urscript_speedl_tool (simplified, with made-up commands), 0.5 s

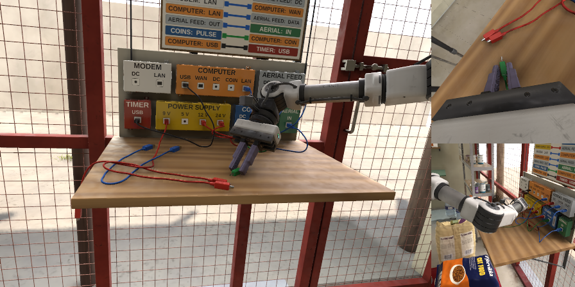R 69 215 603, -41 71 -57, -82 -1 57, 17. Base. Camera 231, 2 26 97, 100 -7 0

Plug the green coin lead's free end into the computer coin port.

speedl(in_tool([0.019, 0.001, -0.021, -0.02, -0.01, 0.01]), a=5)
rq_move(255)
set_base([0.000, 0.000, 0.000])
